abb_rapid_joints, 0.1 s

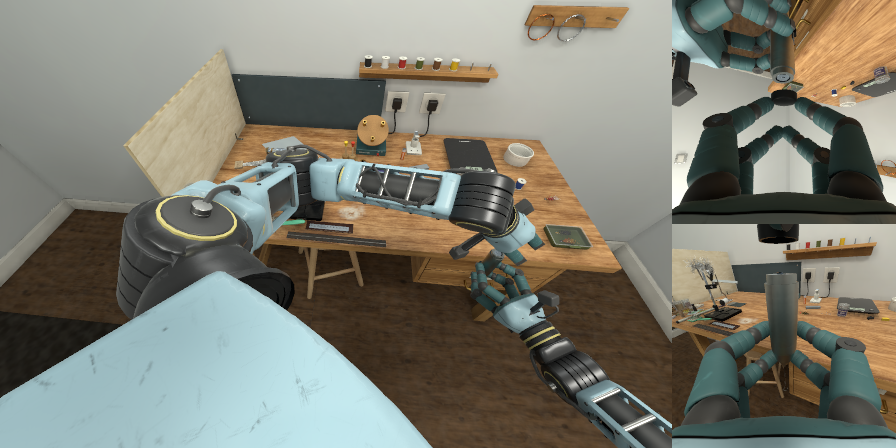R joints 66 26 -111 74 -128 -33 -71, 532 65 137, 35 93 -7, 94 -35 -4, 19, tips 19 -18 130, 19 17 130, -19 14 130, -19 -14 130. L joints 56 39 -63 118 34 -75 -39, 544 67 252, 67 -24 -70, 33 94 0, 21, tips 18 19 131, 19 -18 131, -19 -7 131, -19 5 131. Torso joints 726. Camera 102 58 659, 39 48 -79, 78 -63 0
T_ROB_R: MoveAbsJ [65.5,25.8,-111.4,74.2,-127.5,-33.4,-70.6], vmax, fine, tool0;
T_ROB_R: g_MoveTo 19.3;
T_ROB_R: Set_thumb [18.8,-18.1,130.4];
T_ROB_R: Set_index [18.6,17.4,129.8];
T_ROB_R: Set_middle [-18.6,13.9,129.6];
T_ROB_R: Set_ring [-18.6,-13.8,129.6];
T_ROB_L: MoveAbsJ [56.1,39.1,-62.9,118.4,33.8,-75.3,-39.3], vmax, fine, tool0;
T_ROB_L: g_MoveTo 20.6;
T_ROB_L: Set_thumb [18.5,18.5,130.8];
T_ROB_L: Set_index [18.6,-18.3,130.6];
T_ROB_L: Set_middle [-18.6,-7.4,130.7];
T_ROB_L: Set_ring [-18.6,4.5,130.6];
Set_torso [725.7];

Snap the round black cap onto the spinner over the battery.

T_ROB_R: MoveAbsJ [65.7,25.4,-111.9,73.6,-127.6,-34.0,-68.9], vmax, fine, tool0;
T_ROB_R: g_MoveTo 4.3;
T_ROB_R: Set_thumb [18.9,2.3,122.3];
T_ROB_R: Set_index [18.6,-13.0,114.4];
T_ROB_R: Set_middle [-18.6,-17.7,109.0];
T_ROB_R: Set_ring [-18.6,17.9,108.9];
T_ROB_L: MoveAbsJ [55.1,39.1,-63.4,118.0,33.2,-73.8,-39.5], vmax, fine, tool0;
T_ROB_L: g_MoveTo 6.1;
T_ROB_L: Set_thumb [18.5,14.5,129.7];
T_ROB_L: Set_index [18.6,-13.3,129.2];
T_ROB_L: Set_middle [-18.6,-1.4,128.2];
T_ROB_L: Set_ring [-18.6,-1.4,128.1];
